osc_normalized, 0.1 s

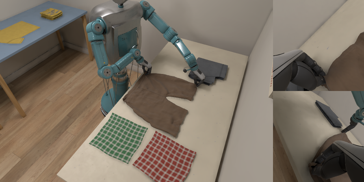R 304 36 798, -5 -4 -100, 78 62 -7, 0, tips 15 40 125, 22 52 126, 2 48 124. L 687 218 796, 0 0 -100, -97 -25 0, 0, tips 15 -38 124, 22 -51 126, 5 -43 124. Base. Camera 1136 -929 1852, -49 51 -71, 71 70 0

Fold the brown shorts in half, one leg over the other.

[0.005, -0.002, 0.019, -0.005, 0.012, 0.000, 1.00, 0.000, 0.000, 0.000, 0.000, 0.000, 0.000, 0.000, 0.000, 0.000, 0.001, 0.001, 0.037, 0.009, -0.017, -0.001, 0.99, 0.000, 0.000, 0.000, 0.000, 0.000, 0.000, 0.000, 0.000, 0.000, 0.000, 0.000, 0.000]
